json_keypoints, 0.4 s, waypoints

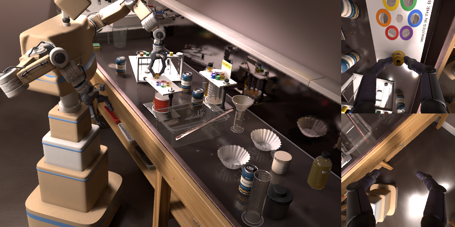R 414 -420 249, 54 17 -82, 3 -98 -18, 84, tips 0 -51 146, 0 50 146. L 453 176 198, -1 0 -100, -68 -74 0, 20, tips 0 19 146, 0 -17 146. Base. Camera 970 -1657 1059, -19 84 -50, 96 26 7
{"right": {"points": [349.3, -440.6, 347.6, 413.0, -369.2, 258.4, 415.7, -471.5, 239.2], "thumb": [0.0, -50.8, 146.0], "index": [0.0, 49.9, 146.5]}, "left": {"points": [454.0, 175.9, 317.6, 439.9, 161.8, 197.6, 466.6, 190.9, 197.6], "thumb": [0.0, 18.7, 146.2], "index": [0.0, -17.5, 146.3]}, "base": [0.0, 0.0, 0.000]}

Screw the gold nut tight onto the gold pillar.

{"right": {"points": [349.5, -440.7, 347.6, 413.0, -369.1, 258.4, 415.8, -471.7, 239.2], "index": [0.0, 50.1, 146.5]}, "left": {"points": [454.3, 176.2, 318.0, 435.3, 156.8, 198.0, 471.9, 196.8, 198.0], "thumb": [0.0, 27.7, 146.4], "index": [0.0, -26.8, 146.5]}}
